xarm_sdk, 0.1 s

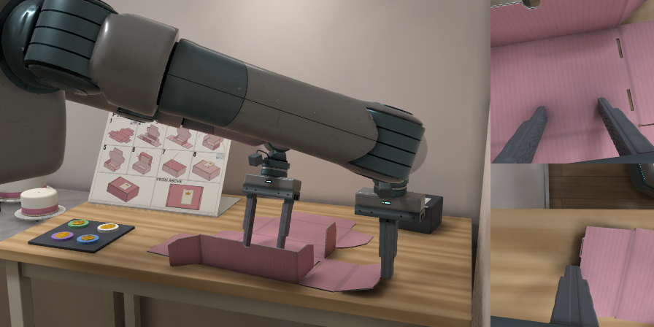R 678 -370 34, 1 -1 -100, -25 97 -1, 0. L 647 -64 18, -31 -8 -95, -24 97 0, 76. Base. Camera -368 -933 529, 72 66 -23, 67 -74 0
right.set_servo_cartesian([678.0, -369.7, 34.0, -179.2, 0.3, -165.7])
right.set_gripper_position(0)
left.set_servo_cartesian([646.5, -63.7, 17.8, 179.9, -18.7, -165.8])
left.set_gripper_position(503)
base.move(0.0, 0.0, 0.0)

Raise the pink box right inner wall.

right.set_servo_cartesian([674.0, -350.5, 55.3, -180.2, 0.1, -165.5])
left.set_servo_cartesian([643.4, -64.4, 4.5, 179.7, -18.9, -165.7])
left.set_gripper_position(507)
base.move(0.0, 0.1, 0.0)
